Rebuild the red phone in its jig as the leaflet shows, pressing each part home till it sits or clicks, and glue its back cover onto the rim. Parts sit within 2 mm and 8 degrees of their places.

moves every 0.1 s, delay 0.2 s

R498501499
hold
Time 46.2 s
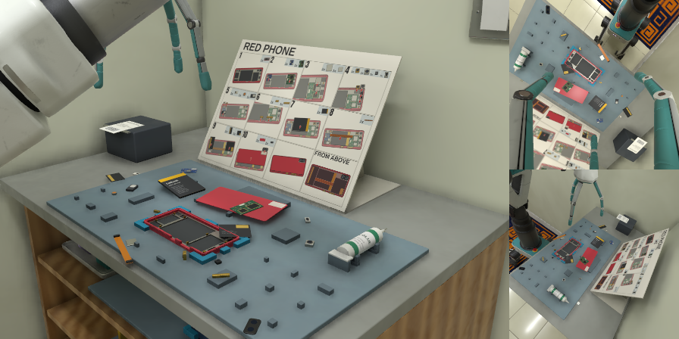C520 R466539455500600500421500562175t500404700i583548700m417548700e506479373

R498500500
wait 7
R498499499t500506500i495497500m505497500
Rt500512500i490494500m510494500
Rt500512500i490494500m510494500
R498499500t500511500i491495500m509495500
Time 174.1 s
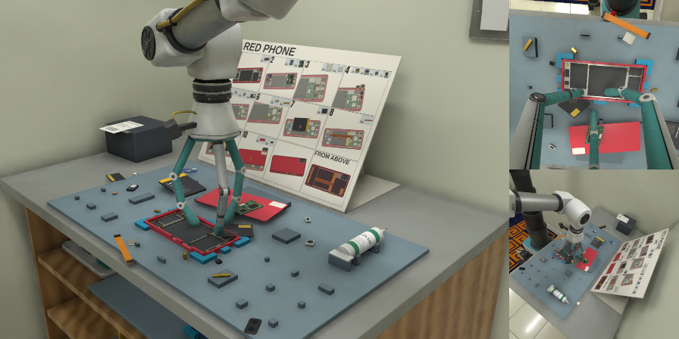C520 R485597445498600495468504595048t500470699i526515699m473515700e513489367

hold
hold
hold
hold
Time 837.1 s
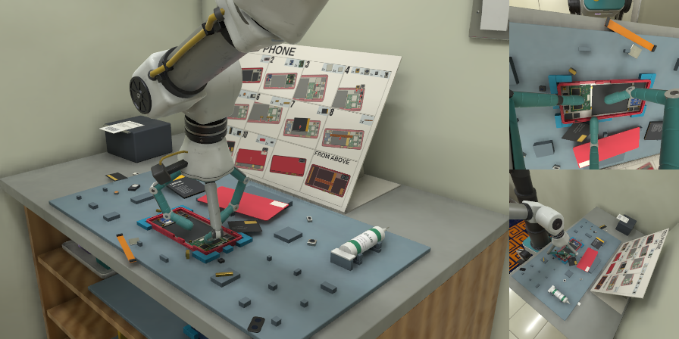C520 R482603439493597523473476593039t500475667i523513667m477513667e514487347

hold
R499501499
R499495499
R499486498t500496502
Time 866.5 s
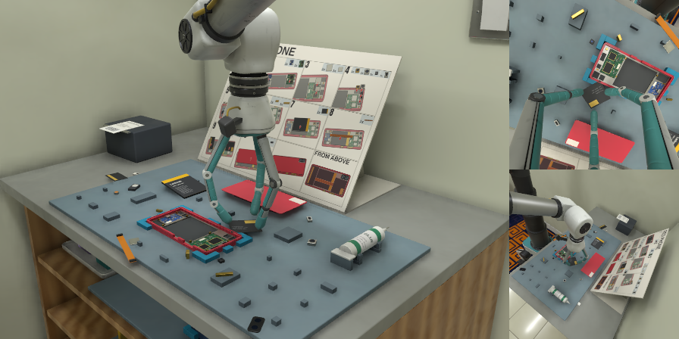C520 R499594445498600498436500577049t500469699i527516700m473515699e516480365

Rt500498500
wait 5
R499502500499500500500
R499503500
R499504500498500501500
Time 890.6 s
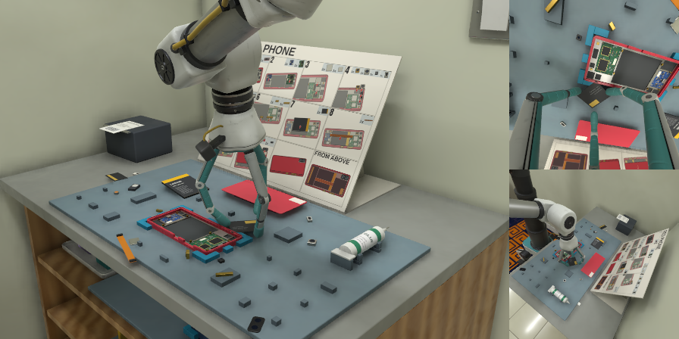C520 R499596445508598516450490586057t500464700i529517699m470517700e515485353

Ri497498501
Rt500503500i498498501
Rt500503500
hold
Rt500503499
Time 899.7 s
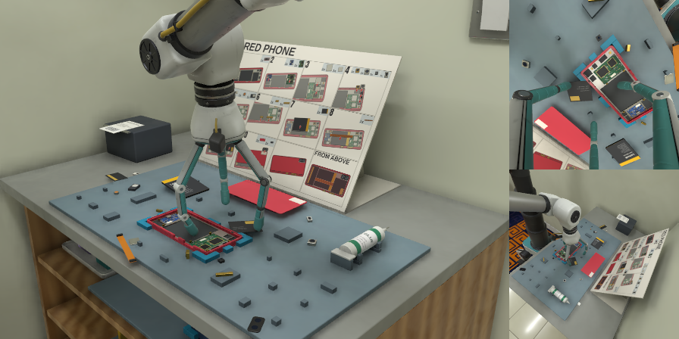C520 R490596446504599511410499544105t500441699i551529700m449529700e516481362

R499497495
R501498496
R503499495i499499500
R503500495
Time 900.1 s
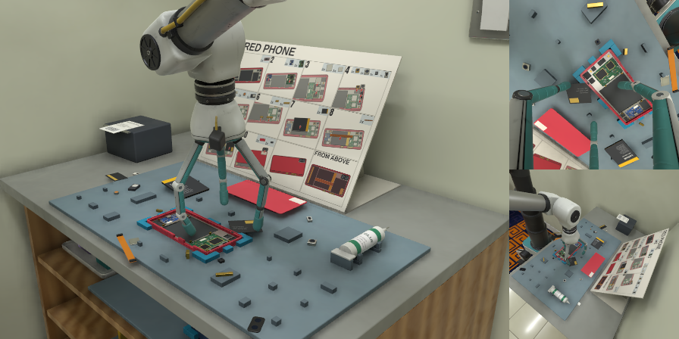C520 R490595445503600509410498544106t500440699i552530700m449529700e516480361

R502501497500500502500
R501502499500500503500
R501502500500500505500
R501502500500500505500
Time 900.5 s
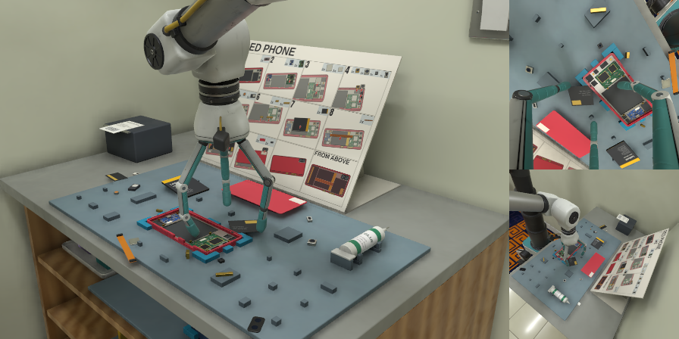C520 R491595444502600509410497544106t500440699i551529700m449529700e516480360

R500502499500500505500
R499502499500500505500
R499502500
hold
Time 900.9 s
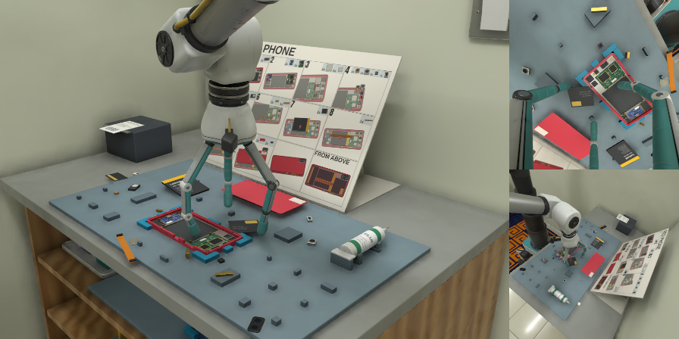C520 R492595444496600509411492544106t500440699i551529700m449529700e516479359

hold
hold
hold
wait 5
R498501500
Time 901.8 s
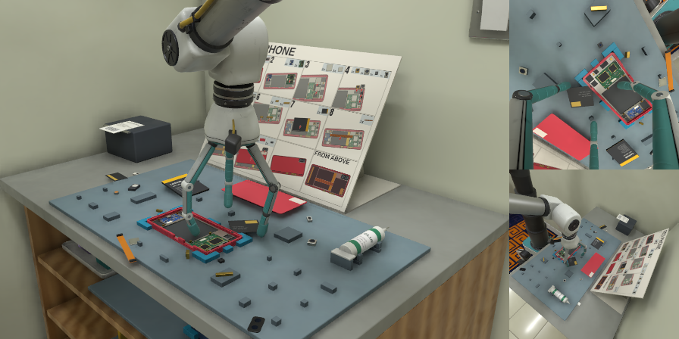C520 R492596444494599509411490544106t500440699i551529700m449529700e516479359

hold
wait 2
Rt500501500
hold
hold
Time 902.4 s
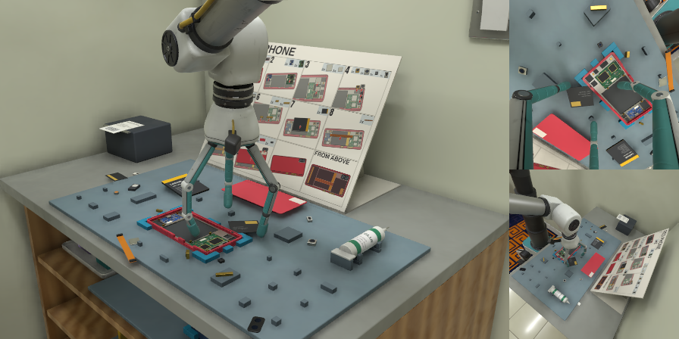C520 R492596444494599509411490544106t500440699i551529700m449529700e516479359

hold
hold
hold
hold
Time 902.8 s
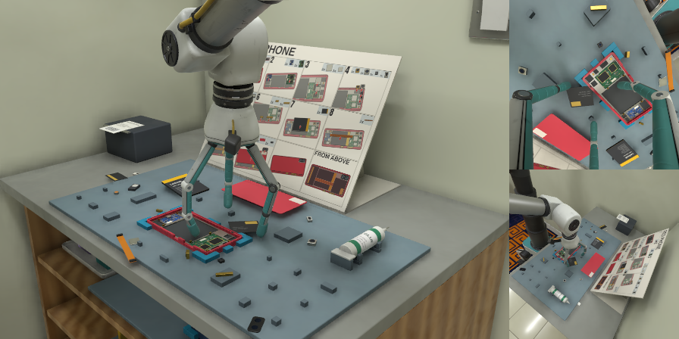C520 R492596444494599509411490545105t500441699i551529700m449529700e516479359

hold
hold
hold
hold
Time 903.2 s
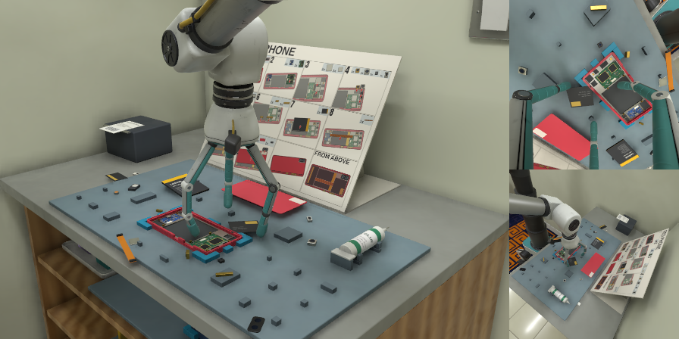C520 R492596444494599509411490545105t500441699i551529700m449529700e516479359

hold
hold
hold
R498500500
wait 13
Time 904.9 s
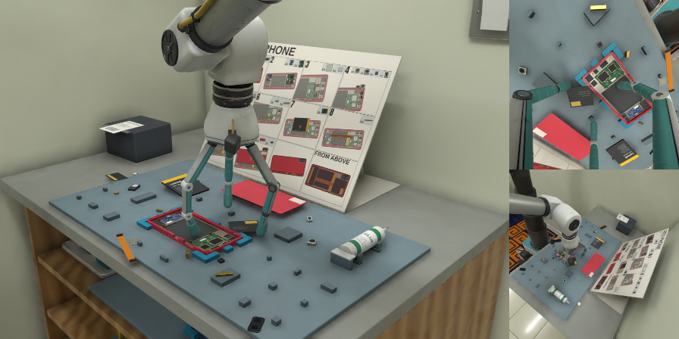C520 R491596444494599509411490545105t500441699i551529700m449529700e516479359

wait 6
Rt500501501
hold
hold
hold
hold
hold
Rt500500499
hold
hold
hold
hold
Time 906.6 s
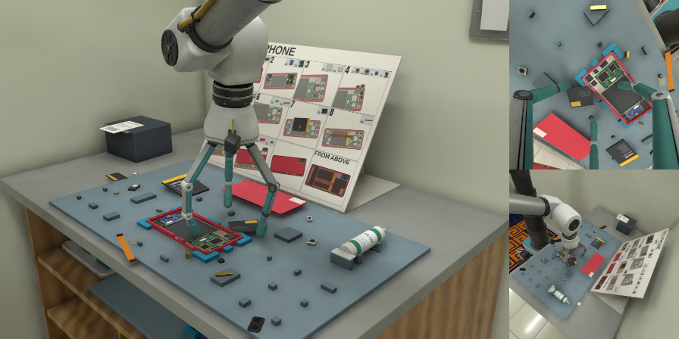C520 R491596444494599509411490545105t500441699i551529700m449529700e516479359

Rt500501500
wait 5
R498501501
hold
hold
hold
R499500500t500501501
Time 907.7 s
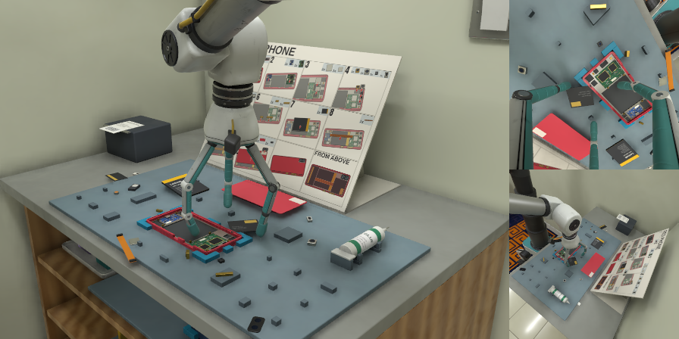C520 R491596444494599509411490545105t500441699i551529700m449529700e516479359

hold
hold
Rt500501500
hold
hold
hold
hold
hold
Rt500501499
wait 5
R498501500500499499500
R497502500500499497500
R496503500500500496500
R496504500500500495500
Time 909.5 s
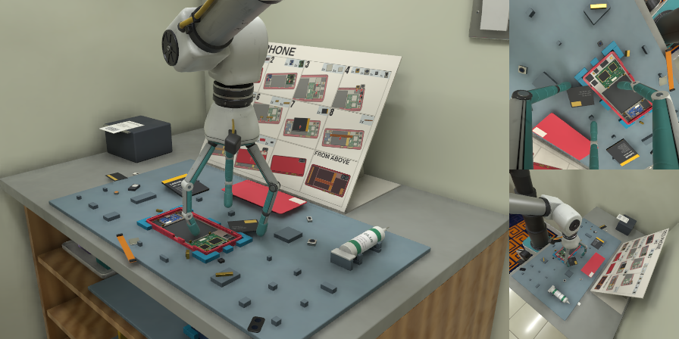C520 R492596444494599509411490545105t500441699i551529700m449529700e516479359

Rt500501501
R498502501
R498502502
R499502503
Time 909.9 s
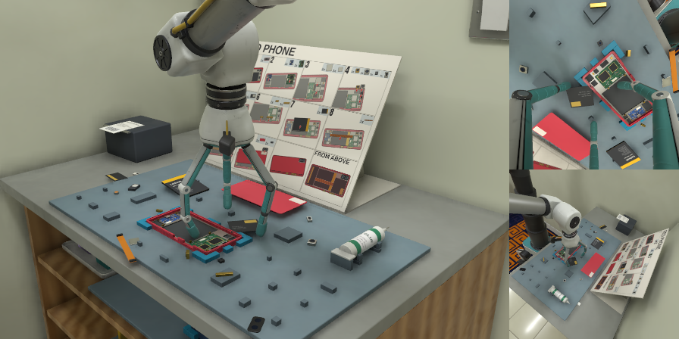C520 R491597444498600509411494544106t500440699i551529700m449529700e516480360

hold
Ri500501500
Ri499501500
hold
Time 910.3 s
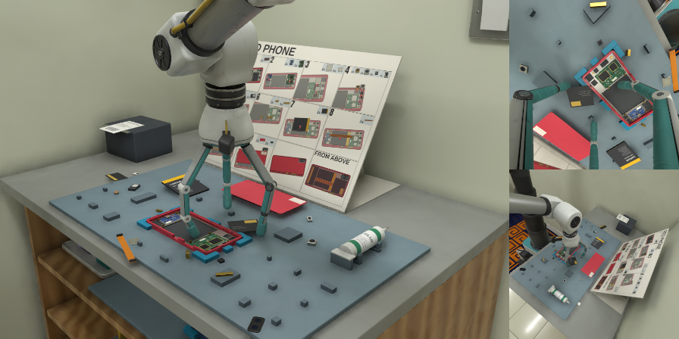C520 R491597445498600508411495545106t500440700i552529699m449529700e516480361

hold
R497501501501500498500t500503499i498501500
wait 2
R498501502i498501501
R499502502501499500500
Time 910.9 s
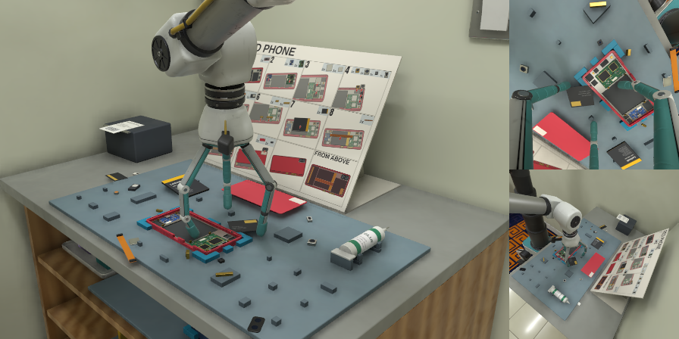C520 R491597445499600508411495545106t500440699i552529699m449529700e516480361

R499502502501499502500t500503501i498501501
hold
Rt500504501
R498501502501499498500
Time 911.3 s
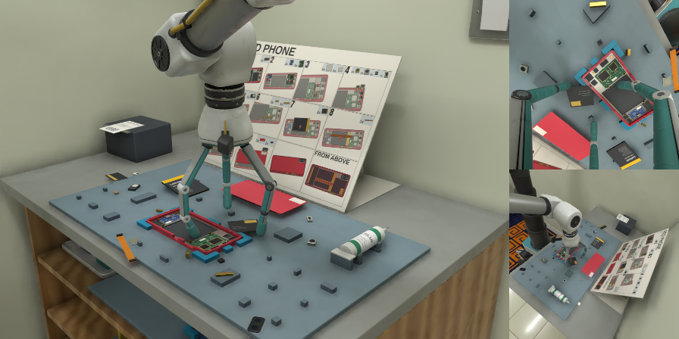C520 R491597445498600508411495545106t500440699i552529699m449529700e516480361

R497500502501499496500t500504500
hold
Ri498500501
R499502502501500501500
